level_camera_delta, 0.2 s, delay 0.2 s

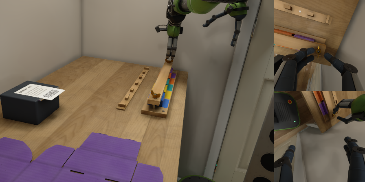R 382 152 1091, -33 91 24, -74 -41 54, 126, tips 0 -75 146, 12 74 147, -12 74 147. L 181 277 1126, 0 100 -1, 5 1 100, 25, tips 0 22 145, 12 -21 147, -12 -21 147. Base. Camera 373, 4 39 92, 100 -9 0

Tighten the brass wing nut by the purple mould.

R500500500500500500500i500500500m500500500 L501510500501499500501t500501500i500500500m500500500 B500500500
